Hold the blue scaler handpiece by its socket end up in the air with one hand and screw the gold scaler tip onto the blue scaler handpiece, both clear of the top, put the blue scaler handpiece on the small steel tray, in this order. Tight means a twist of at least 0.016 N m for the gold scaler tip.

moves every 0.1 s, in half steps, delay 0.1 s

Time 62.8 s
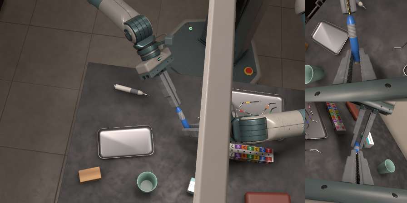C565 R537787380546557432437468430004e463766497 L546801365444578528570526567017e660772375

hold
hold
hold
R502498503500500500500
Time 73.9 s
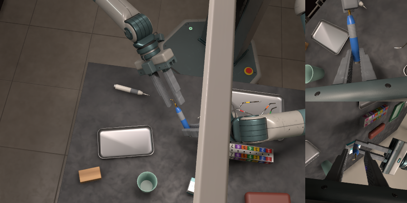C565 R537786381546557432566427483040e459751498 L546801364444578528569526567017e660772375

R469456561 L495498503499498498500
R473456575 L489498502498494497500
R485462591 L473502502497488488500
R496468605e465484574 L458504500496480481500
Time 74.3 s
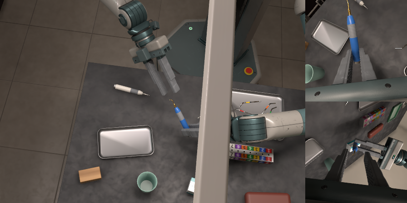C565 R532780390546557432566427483040e455748505 L545801364444579527568525568017e660773375

R507476612e468488575 L441508498495474473500
R511482612e472492573 L431508497494468466500
R513488595e475492564 L426510498493464465500
R511490573e482494548 L424510497492464463500
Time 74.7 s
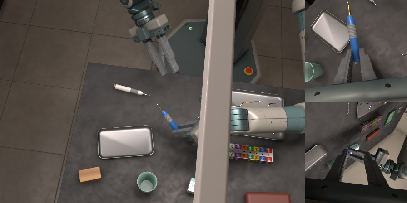C565 R533776408546557432566427483040e448746519 L535803364455588517560516578017e644770372

R506494545 L424510497492464463500
R506496525 L424508497492464463500
L425508499492462463500
L426508498492462463500
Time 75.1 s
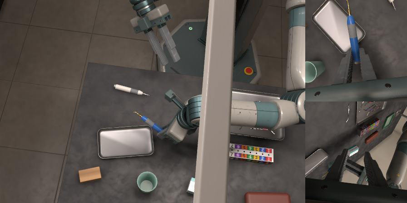C565 R533776413546557432566427483040e447745523 L525805363469595508549508587017e629767371

L427506499492464463500
L427508499490464464500
L436516501492468467500
L444530501493472474500
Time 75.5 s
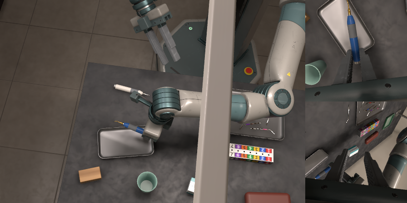C565 R533775413546557432566427483040e447745523 L513807362488599501532503595017e606761375

L462548502494480483500
L478564502496488489500
L491564501
L498552501
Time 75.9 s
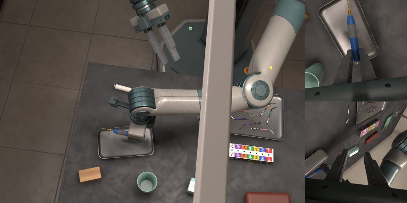C565 R533775413546557432566427483040e447745523 L507815363499600497522503598017e591759380

L500532500
hold
hold
hold
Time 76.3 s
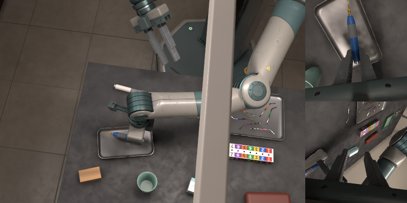C565 R533775413546557432566427483040e447745523 L507820362499600497522503598017e591762382

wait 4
R500498500 L503498501
R499498498
hold
R502498499
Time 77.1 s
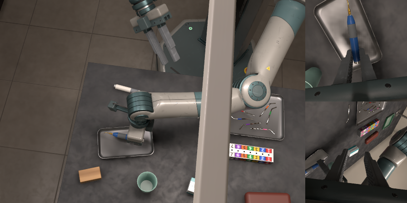C565 R533775413546557432566427483040e447745523 L507820362499600497522503598017e591762382

hold
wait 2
L504504500501498502500
L508512498501496502500
L510522497
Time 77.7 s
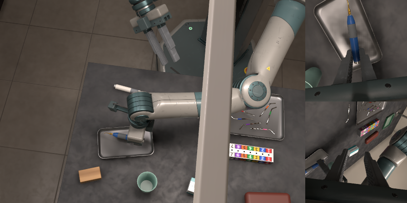C565 R533775413546557432566427483040e447745523 L507821362499600497521503598017e591762382

L508526498
L506524499
L504520500
L503514501
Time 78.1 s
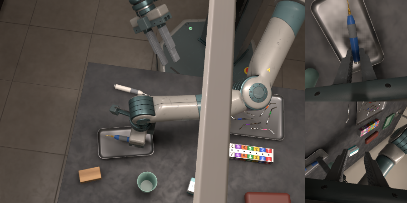C565 R533775413546557432566427483040e447745523 L508825362498600497520503598017e592765381

hold
L501504502
hold
hold
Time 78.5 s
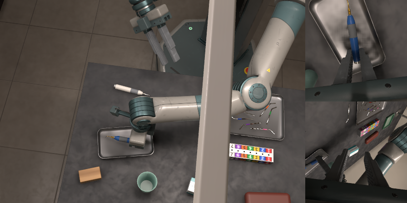C565 R533775413546557432566427483040e447745523 L508827361498600497520503598017e592766382

hold
hold
L503498501500500500517
hold
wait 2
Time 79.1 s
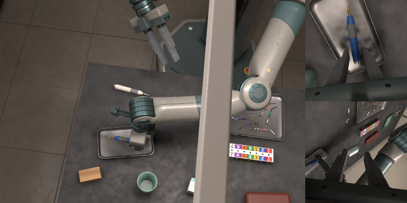C565 R533775413546557432566427483040e447745523 L508827361498600497520503598034e592766382

L501496502
L501492502
L501484502
L501470502
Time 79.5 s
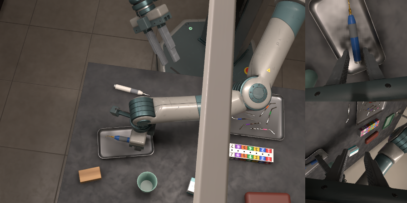C565 R533775413546557432566427483040e447745523 L508826361498600497520503598034e592766382

L504452502
L504430502
L504412502
L502414503
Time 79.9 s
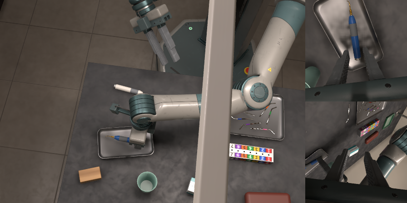C565 R533775413546557432566427483040e447745523 L508819362498600497520503598034e592761380

L502426503e488470500
L502450503
hold
hold
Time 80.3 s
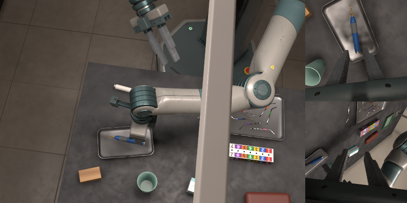C565 R533775413546557432566427483040e447745523 L508809362498600497520503598034e592757380

hold
hold
hold
hold
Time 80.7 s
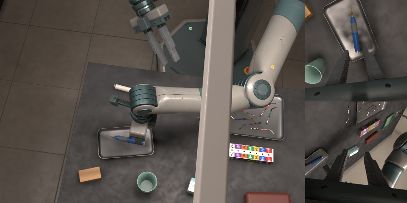C565 R533775413546557432566427483040e447745523 L508808362498600497520503598034e591757380

hold
hold
hold
hold
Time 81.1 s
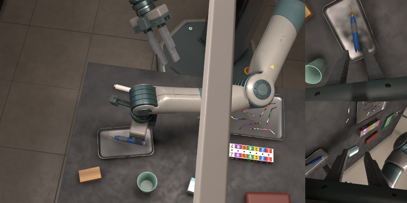C565 R533775413546557432566427483040e447745523 L508808362498600497520503598034e591757380

hold
hold
hold
hold
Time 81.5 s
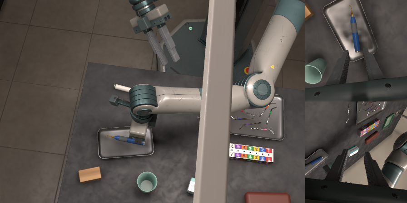C565 R533775413546557432566427483040e447745523 L508808362498600497520503598034e591757380

done
